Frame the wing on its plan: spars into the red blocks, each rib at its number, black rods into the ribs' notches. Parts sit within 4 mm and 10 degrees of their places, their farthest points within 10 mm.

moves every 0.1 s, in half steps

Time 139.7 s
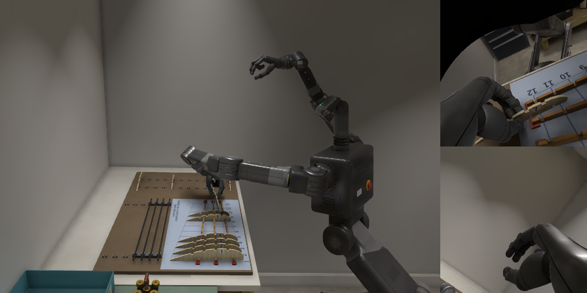C518 R543554697430571487431429486014t515532625i523562625m507561625r490540566l478540559e635594741 L503692667511597479402507483004t516464624i524446625m506444625r490460566l479461559e518638616

Lt499496500m500505500
Lt500501500i499500500m500505500
Lt501494498i499502499m500502499
Lt502486495i499505498m499504497r500500497l500500497
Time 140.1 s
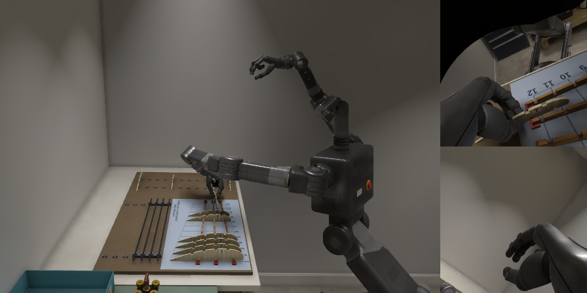C518 R543554697430571487431429486014t515532625i523562625m507561625r490540566l478540559e635594741 L503692667511597479402507483001t515463624i523448625m506447626r490460566l479461559e518638616

Lt502480492i498508496m499506495
Lt502483493r500500497
L504492500t502483494i498510496m500508496r500500497l501499498
L504482500t502484494l501499498
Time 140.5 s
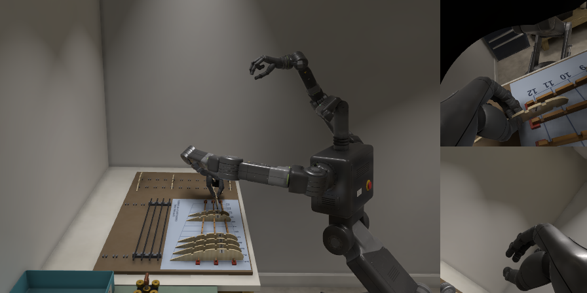C518 R543554697431571487431429486014t515532625i523562625m507561625r490540566l478540559e635594741 L503691667511597479402507483000t515461624i524448625m507447625r490460561l479460556e518638616

L502464500r500500497l501499498
L502450498r500500497l500500498e502472502
L502444498
L502450498r500499498l500500498
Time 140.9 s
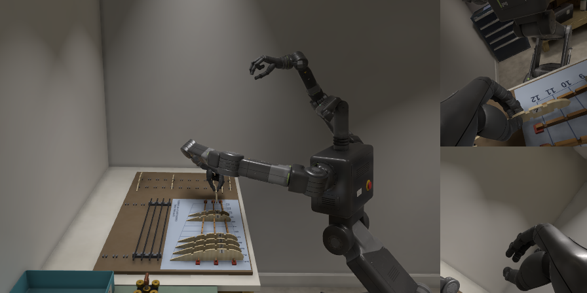C518 R543554697430571487431429486014t515532625i523562625m507561625r490540566l478540559e635594741 L503683667511597480402507483000t515461624i524448625m507447625r491460559l479460553e519633616

L502466500
L502482500
Lr499499499l500499499
hold
hold
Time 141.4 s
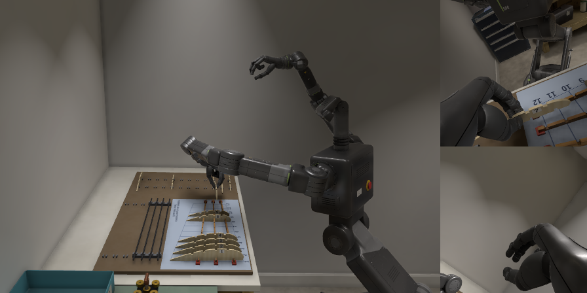C518 R543554697431571487431429487014t515532625i523562625m507561625r490540566l478540559e635594741 L503680667511597479402507483000t515461624i524448625m507447625r490458557l478459551e519632616

L502494488500492500500r500499499
L500492474500480500500
L496486452500464500500
L491482436500452500500
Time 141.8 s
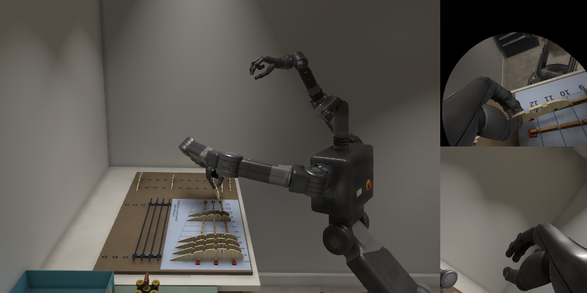C518 R543554697430571487431429487014t515532625i523562625m507561625r490540566l478540559e635594741 L503679663513597481404507472000t515461624i524448625m507447625r490458556l478459551e517631608

L489478420500442500500e495486370
L489476410498436500500e507486358
L491480406498432500500e521494348
L491486404500430500500e531502350
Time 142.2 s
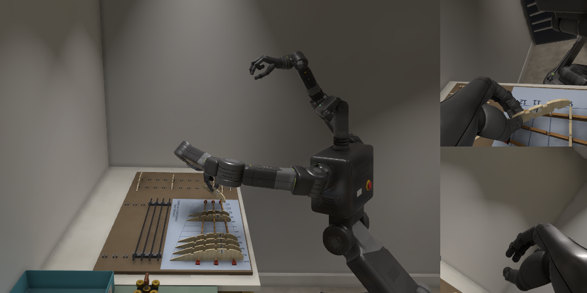C518 R543554697430571487431429486014t515532625i523562625m507561625r490540566l478540559e635594741 L500675645520597488427507432000t515461624i524448625m507447625r490458556l478459551e518629581

L493496404500430500500
L493502402500430500500t503483494r500499499
L495512400500432500500
L495518400500432500500
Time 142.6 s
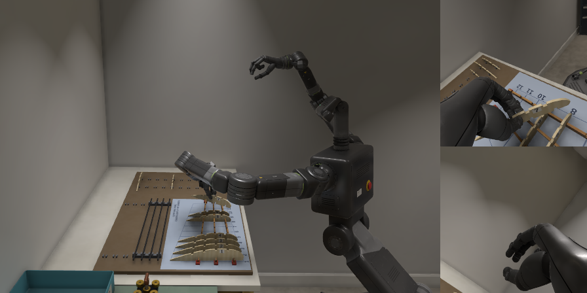C518 R543554697430571487431429486014t515532625i523562625m507561625r490540566l478540559e634594741 L499676626524597498464507407000t516461624i524448625m507447625r490457556l478459551e527633554

L497524400500432498500
L499524404500434498500
L501526416500444500500
L501526432498454500500
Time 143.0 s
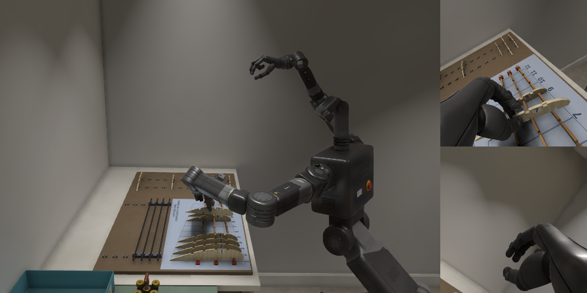C518 R543554697431571487431429486014t515532625i523562625m507561625r490540566l478540559e634594741 L498681609523597508504507400000t516461624i524448625m507447625r490457556l478459551e543641535

L502526458498470500500
L502524480
L502516494
hold
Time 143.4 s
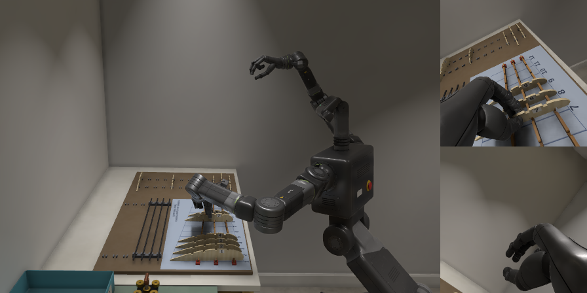C518 R543554697431571487431429487014t515532625i523562625m507561625r490540566l478540559e634594741 L498686605523597509514506401000t516461624i524448625m507447625r490457556l478459551e549644530

hold
hold
L504498502500498500500
hold
L502500502t504475489i496514494m498512494
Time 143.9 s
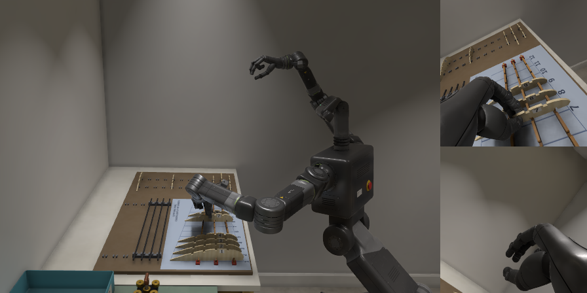C518 R543554697430571487431429486014t515532625i523562625m507561625r490540566l478540559e634594741 L498686605523597510515506401000t516461624i524448625m507447625r490457556l478459551e549644530

L500502502t505472487i495516493m498513493
L500506502500502500500t505471486i495516492m498514492
L500508502500502498500
L500510500500500496500
